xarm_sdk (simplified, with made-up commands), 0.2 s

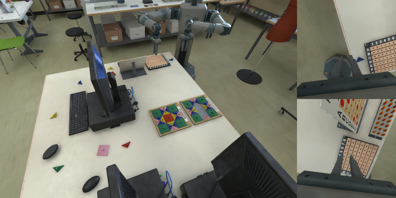R 663 -358 178, 1 0 -100, -80 -60 -1, 26. L 543 -58 178, 0 0 -100, 35 -94 0, 26. Base. Camera 1966 -214 959, -64 -10 -76, -17 99 0
right.set_servo_cartesian([662.5, -357.8, 177.6, -179.7, -0.2, -53.2])
right.set_gripper_position(172)
left.set_servo_cartesian([543.0, -57.8, 178.3, 180.0, 0.1, 20.7])
left.set_gripper_position(171)
base.move(0.0, 0.0, 0.0)

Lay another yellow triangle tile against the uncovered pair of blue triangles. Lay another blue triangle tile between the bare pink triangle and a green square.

right.set_servo_cartesian([661.5, -360.1, 177.5, -179.6, 0.0, -53.3])
left.set_servo_cartesian([542.0, -59.9, 178.9, 180.2, 0.0, 20.7])
base.move(-5.4, -36.3, 0.1)
